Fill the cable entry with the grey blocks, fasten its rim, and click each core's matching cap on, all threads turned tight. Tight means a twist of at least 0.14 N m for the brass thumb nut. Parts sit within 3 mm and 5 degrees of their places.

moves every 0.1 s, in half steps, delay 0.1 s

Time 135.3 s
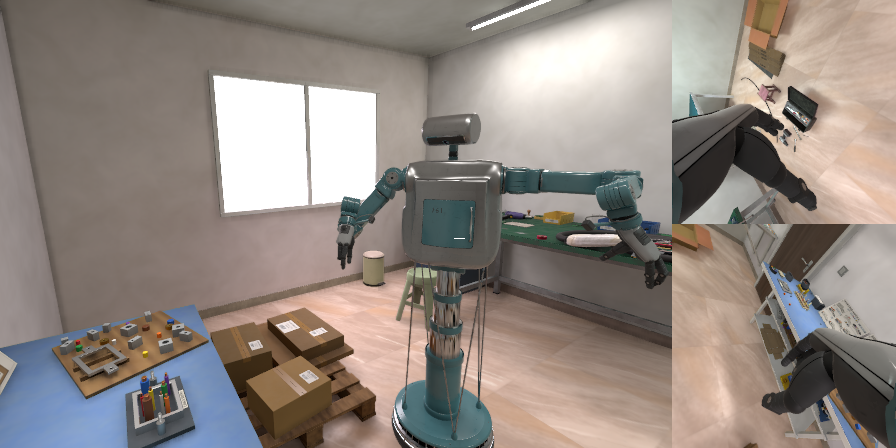C511 R506596539500600500465500406033t515513625i515580625m506544575e513583625 L695581465518584551452463579096t515512623i521394624m504394625e724527514

L501498504472522517500
L501498504472522517500
L501498504472520517500
L501498504473520519500
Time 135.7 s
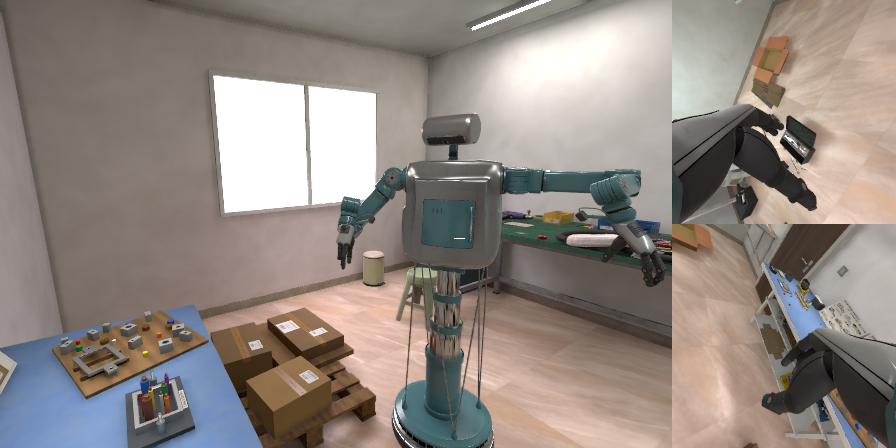C511 R506596539500600500465500406033t515513625i515580625m506544575e513583624 L695581465514595529470476592096t515512623i521394624m504394625e734527525

L501500504473520519500
L501500504472520517500
L501500504473520514500
L501500504483512511500
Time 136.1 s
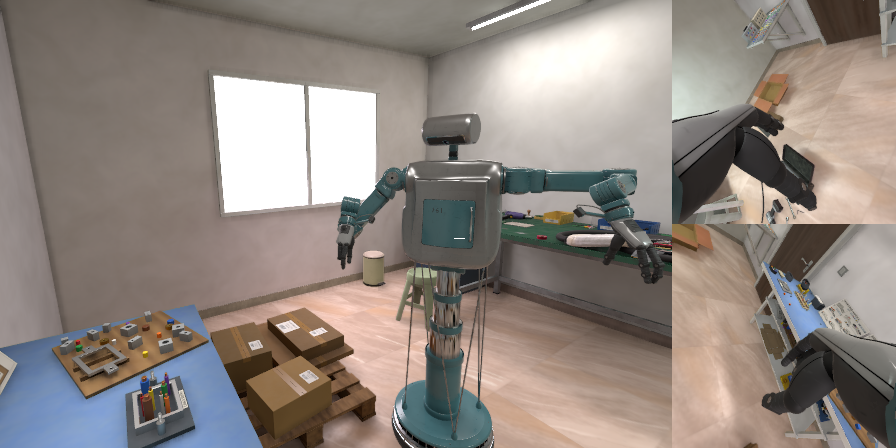C511 R506596539500600500465500406033t515513625i515580625m506544575e513583625 L695581465504600508486493599096t515512623i521394624m504394625e741526538

hold
hold
L499500498
hold
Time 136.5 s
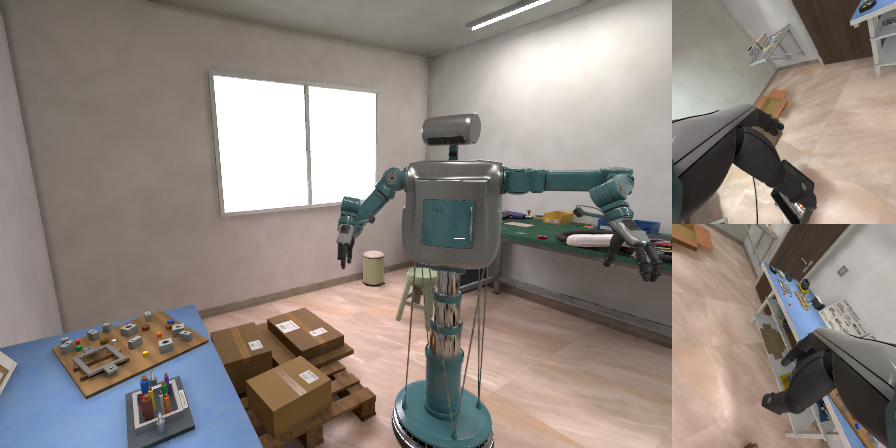C511 R506596539500600500465500406033t515513625i515580625m506544575e513583625 L695581465500600500492500600096t515512623i521394624m504394625e744526543

B502498500
B507496499
B514493499
B520490499
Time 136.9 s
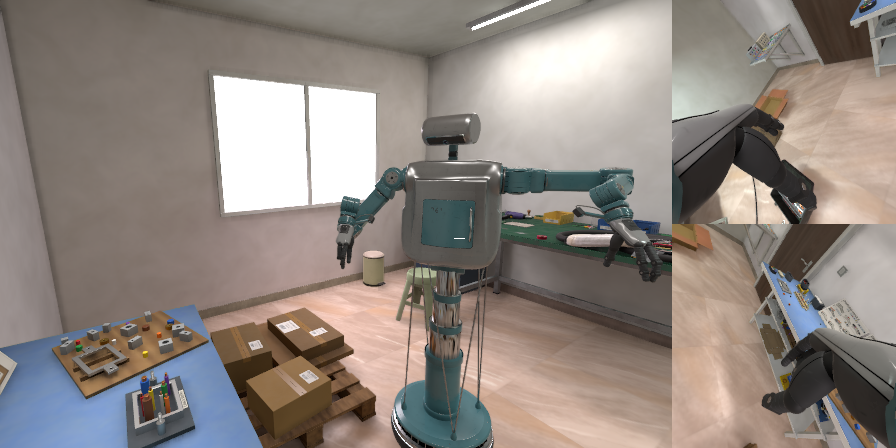C511 R505595538500600500465500406033t515513625i515580625m506544575e512583624 L694580465499600500492500600096t515512623i521394624m504394625e742526542

B525486498
B529484497
B534481497
B538479497
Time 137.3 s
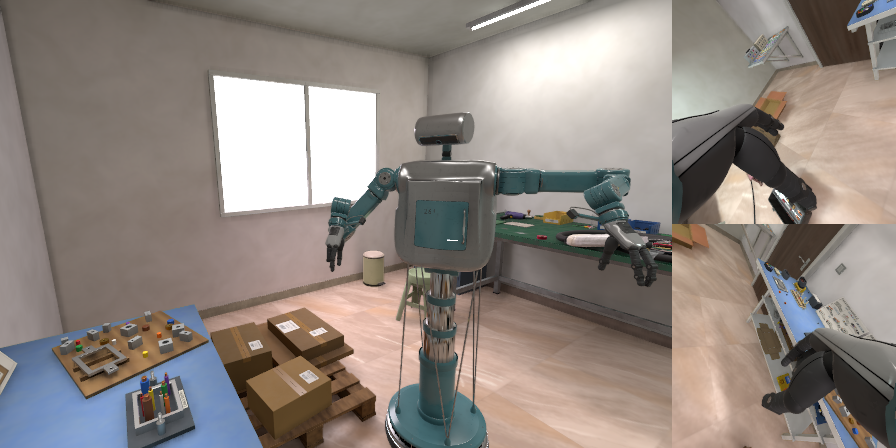C511 R494596531500600500465500406033t515513625i515580625m506544575e502583617 L683580457500600500492500600096t515512623i521394624m504394625e732526534

B542477496
B547474496
B550472496
B553471496
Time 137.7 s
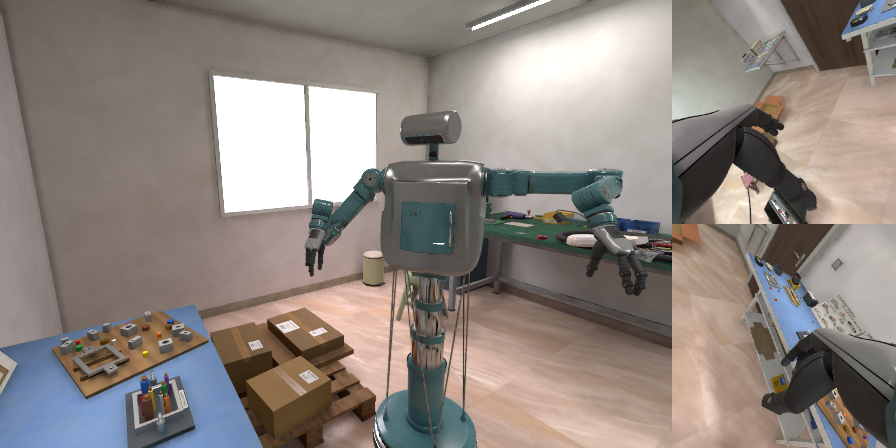C511 R476595520500600500464500407033t515513625i515580625m506544575e485583606 L664581444500600500493500600096t515512623i521394624m504394625e714526521

B556470495
B558468495
B559467495
B561466495
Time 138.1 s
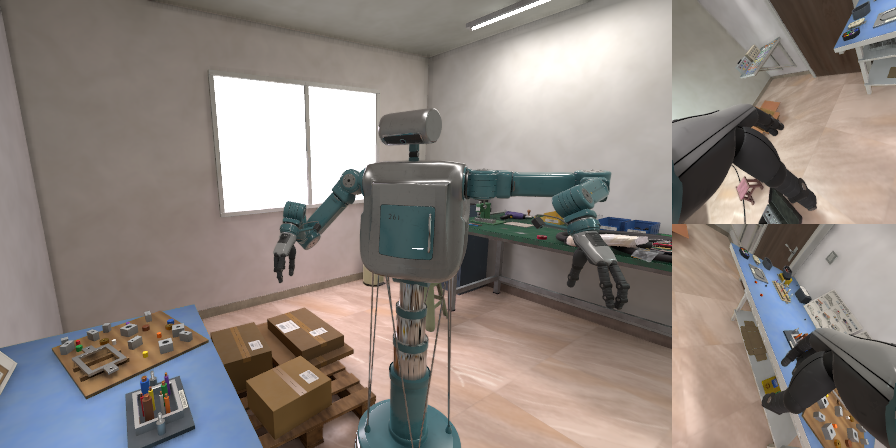C511 R452596506500600500462500407033t515513625i515580625m506544575e462583591 L639581426500600500495500600096t515512623i521394624m504394625e690526503

B562466495
B562466495
B562466495
B561466495
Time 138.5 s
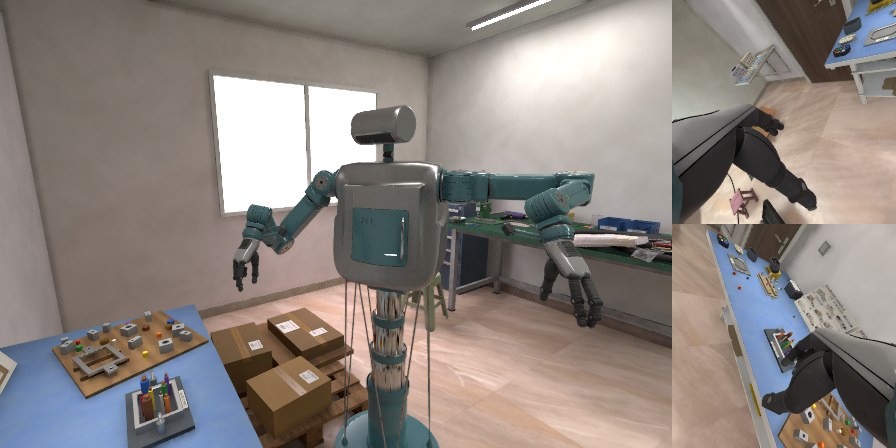C511 R424596490500600500461500408033t515513625i515580625m506544575e436583575 L610581408500600500496500600096t515512623i521394624m504394625e662526483

B560467495
B559468495
B557469495
B554470495
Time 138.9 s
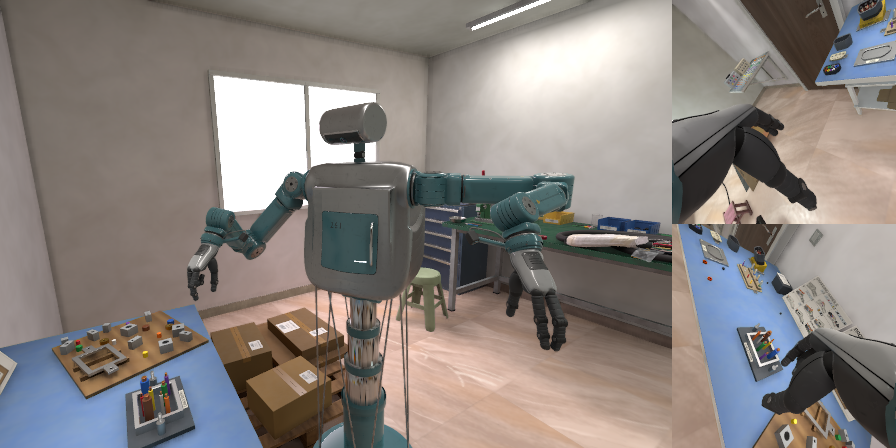C511 R398596475500600500459500409033t515513625i515580625m506544575e411583560 L582580390500600500498500600096t515512623i521394624m504394625e635526464

B550472496
B547474496
B544476496
B540478497
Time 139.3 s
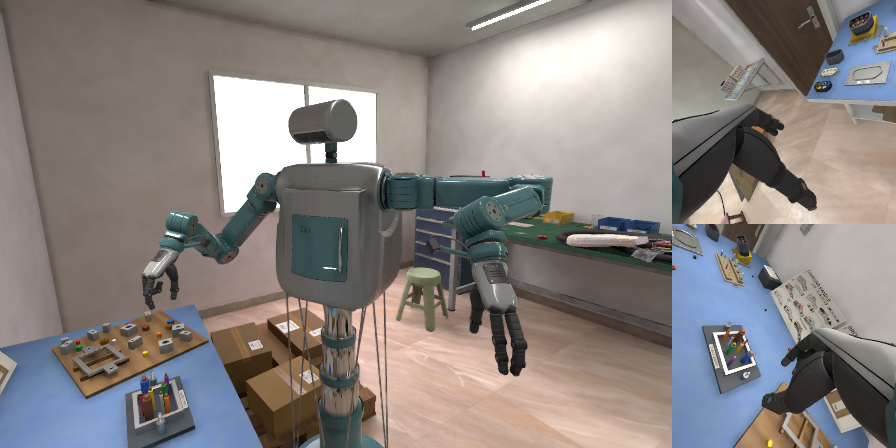C511 R374596463500600500458500409033t515513625i515580625m506544575e389583548 L557580375500600500499500600096t515512623i521394624m504394625e612526449

B535480497
B530483497
B526486498
B521489499
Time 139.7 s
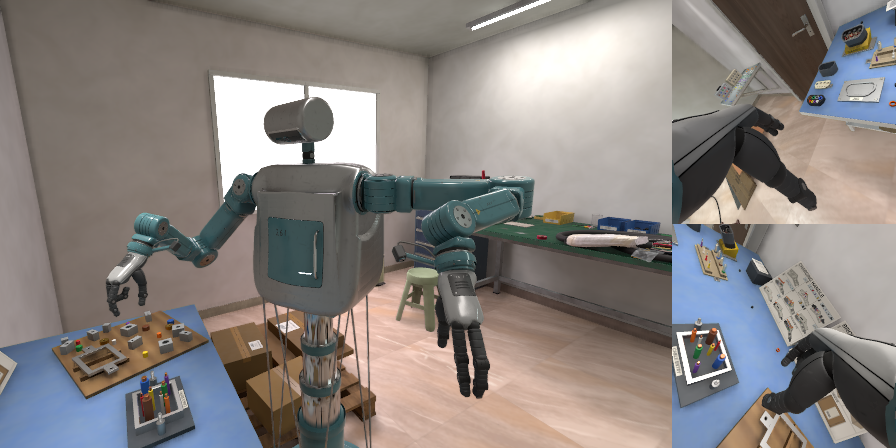C511 R358596454500600500457500410033t515513625i515580625m506544575e373583539 L540580365500600500500500600096t515512623i521394624m504394625e595526438

B515492499
B509495499
B504498499
hold
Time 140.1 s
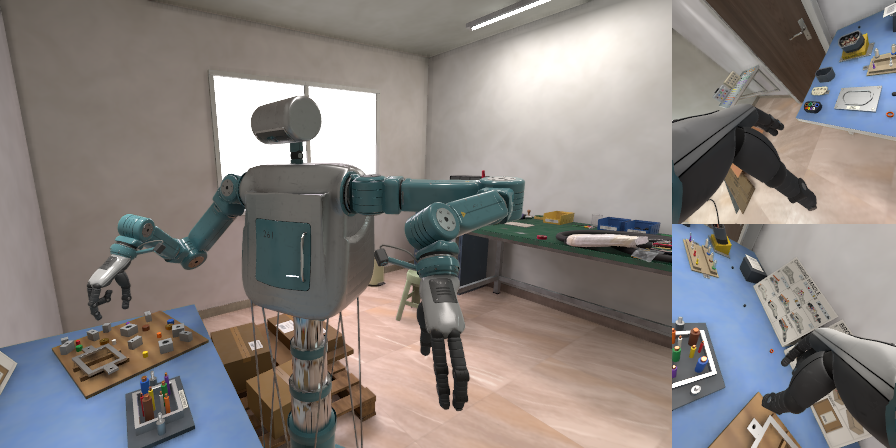C511 R351596450500600500457500410033t515513625i515580625m506544575e366583535 L532581360500600500501500600096t515512623i521394624m504394625e588526433

hold
hold
hold
hold
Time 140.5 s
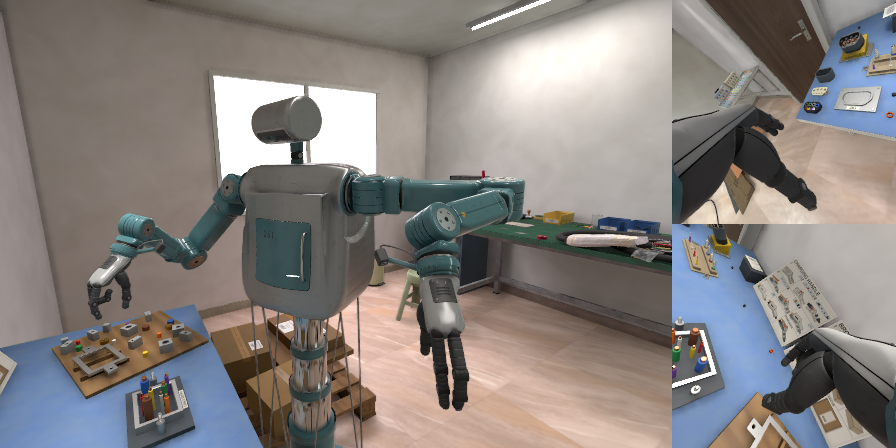C511 R351596450500600500457500410033t515513625i515580625m506544575e366583535 L532581360500600500501500600096t515512623i521394624m504394625e588526433

R500508500e495504504 L500508500e499498498
R500524500e489514506 L500524500e497500497
R500540500e486526509 L500540500e497508497
R500548500e486530509 L499548498e497514497
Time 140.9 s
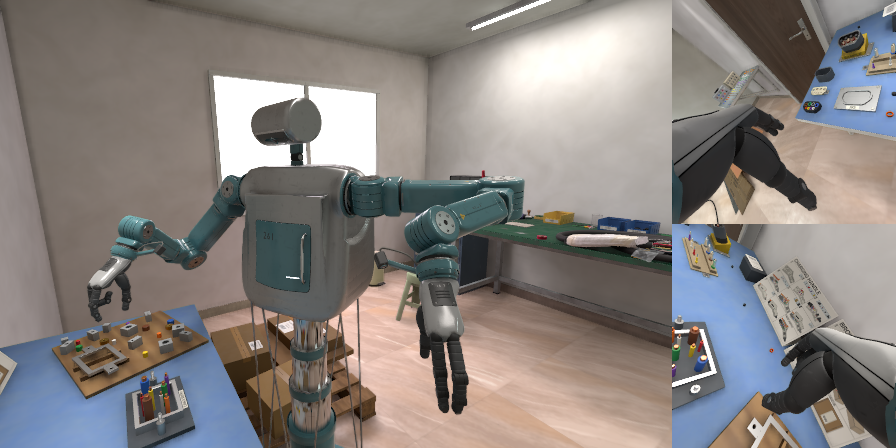C511 R351598450500600500457500410033t515513625i515580625m506544575e365584536 L532583360500600500501500600096t515512623i521394624m504394625e588526433

R500546500e486530509 L500546500e495516498
R500536500e483528506 L500536500e496514500
R500518500e484512504 L500518500e496500500
Re491498504 Le497490499
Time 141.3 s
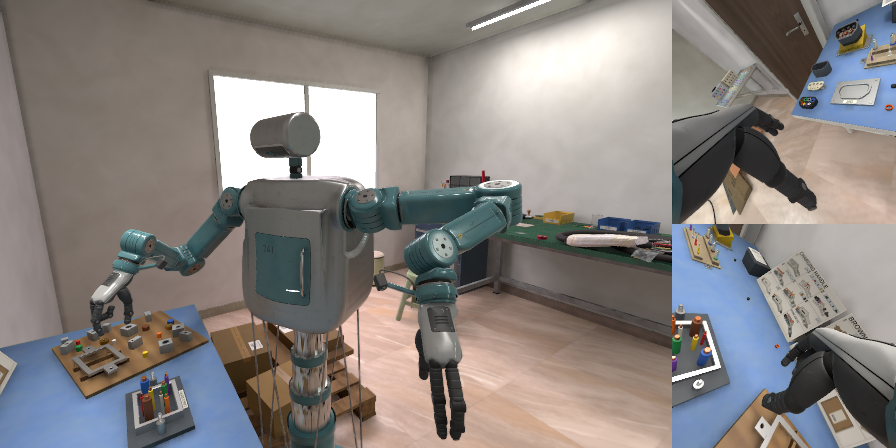C511 R351608450500600500457500410033t515513625i515580625m506544575e362590538 L532592360500600500501500600096t515512623i521394624m504394625e587529432

hold
hold
hold
R497504503500498500500t500501500
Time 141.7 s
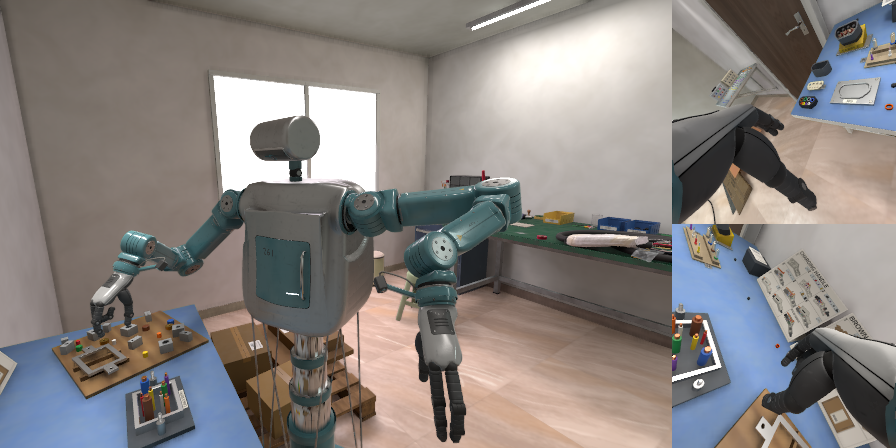C511 R351608451500600500457500410033t515513625i515580625m506544575e361590538 L532593360500600500501500600096t515512623i521394624m504394625e587528432

R486510525500490500500i500499500
R473518553500478500500 L501500502
R457528583502458499500t500501500e504458601
R446536604502440499500
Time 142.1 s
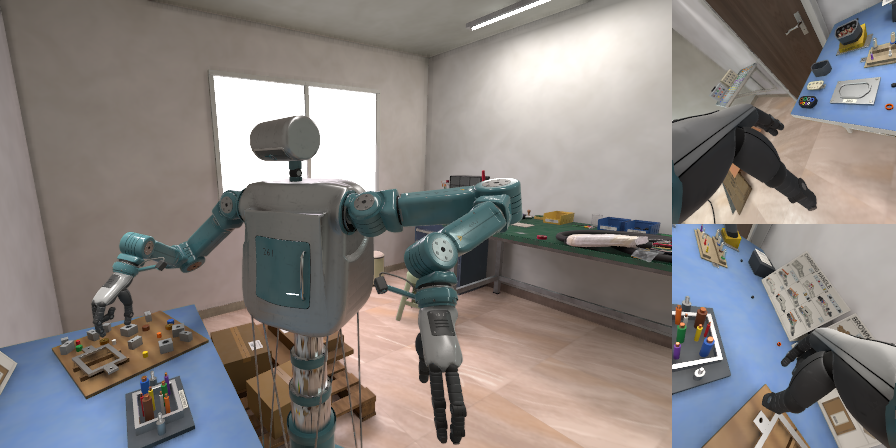C511 R348610456500600500464500407032t515514625i515579625m506544575e361588546 L532593360500600500501500600096t515512623i521394624m504394625e587528432

R441536608499430498500
R440534606500424500500
R442534606500418500500
R443536608500412500500
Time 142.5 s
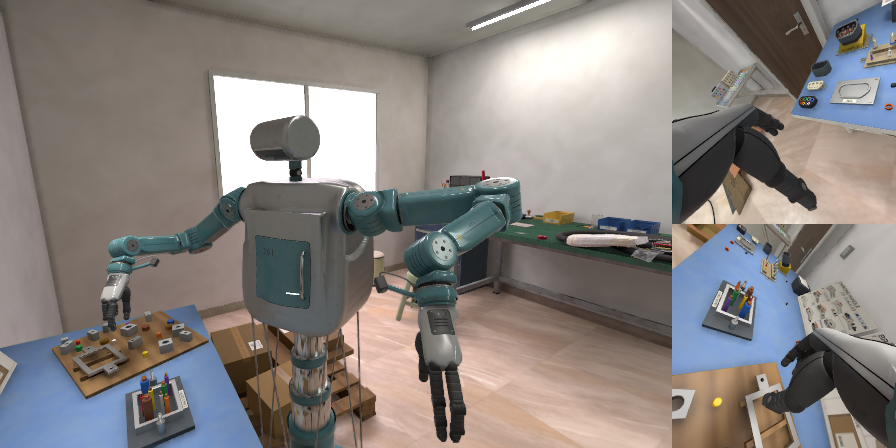C511 R335618478500600500512500401032t515515625i515579625m506544575e362577564 L532593360499600500501500600096t515512623i521394624m504394625e587528432

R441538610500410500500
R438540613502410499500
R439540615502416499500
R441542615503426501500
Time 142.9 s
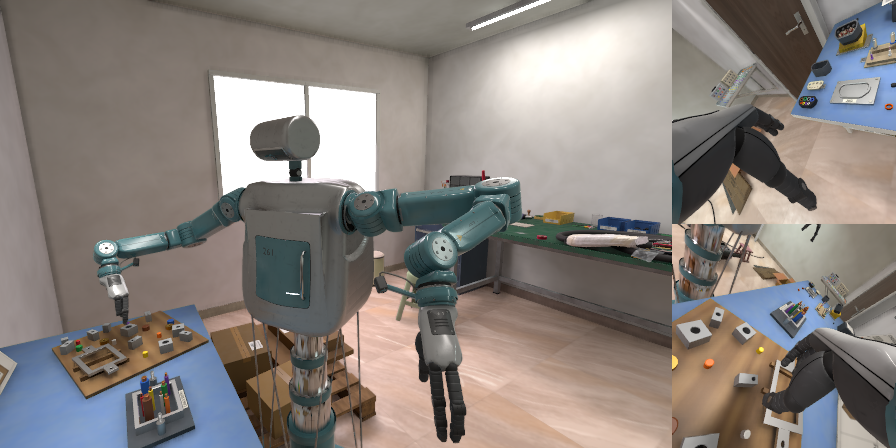C511 R322626502500600499569499428032t515515625i515579625m506544575e357571561 L532593360500600500501500600096t515512623i521394624m504394625e587528432

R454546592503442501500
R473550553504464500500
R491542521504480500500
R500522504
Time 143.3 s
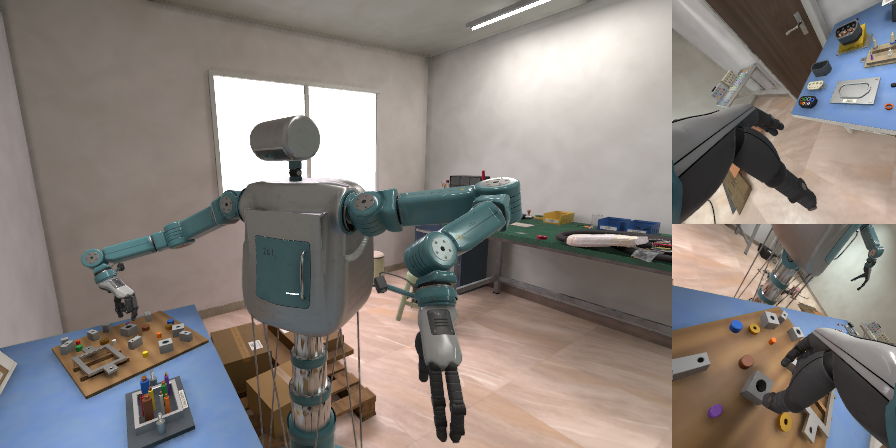C511 R312635520500600499592500461032t515515625i515579625m506544575e351570550 L532593360500600500501500600096t515512623i521394624m504394625e587528432

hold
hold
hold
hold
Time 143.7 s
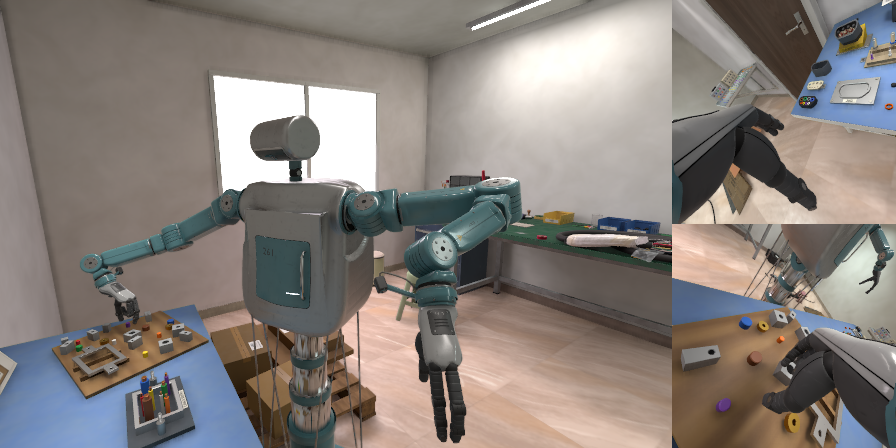C511 R312638521500600500594500465032t515515625i515579625m506544575e351571548 L532593360500600500501500600096t515512623i521394624m504394625e587528432

hold
hold
R519500478
R538500453500502500500
R544498447
